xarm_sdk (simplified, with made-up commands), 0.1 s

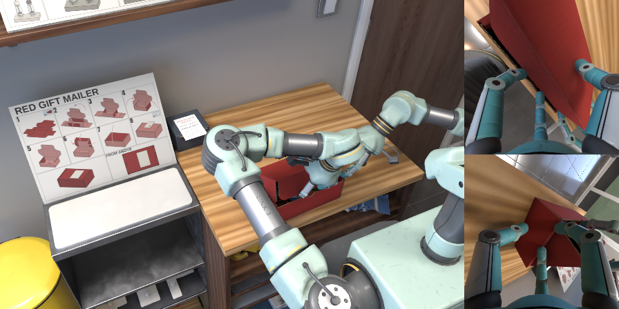R 452 -136 82, 0 66 -75, 1 75 66, 50, tips 0 -34 147, 28 16 147, -28 17 147. L 420 0 111, 41 1 -91, 91 2 41, 73, tips 0 65 145, 28 -20 150, -27 -19 150. Base. Camera -223 509 981, 66 -28 -69, -40 -92 -1
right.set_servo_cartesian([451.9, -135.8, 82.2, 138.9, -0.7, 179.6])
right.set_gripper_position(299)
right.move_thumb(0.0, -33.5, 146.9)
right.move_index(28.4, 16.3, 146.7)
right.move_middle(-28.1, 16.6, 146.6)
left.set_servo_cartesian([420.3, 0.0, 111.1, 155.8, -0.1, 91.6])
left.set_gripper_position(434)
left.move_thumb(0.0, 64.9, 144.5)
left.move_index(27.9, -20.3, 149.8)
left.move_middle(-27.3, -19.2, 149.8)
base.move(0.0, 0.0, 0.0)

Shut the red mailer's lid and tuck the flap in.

right.set_servo_cartesian([451.0, -135.8, 73.1, 139.9, -0.1, 179.8])
right.set_gripper_position(310)
right.move_index(34.9, 0.8, 146.4)
right.move_middle(-28.1, 16.4, 146.6)
left.set_servo_cartesian([423.5, -0.3, 109.1, 153.8, -0.5, 91.6])
left.set_gripper_position(331)
left.move_thumb(0.0, 50.0, 146.3)
left.move_index(28.0, -13.0, 148.9)
left.move_middle(-25.4, -11.9, 148.1)
base.move(0.1, 0.0, 0.0)
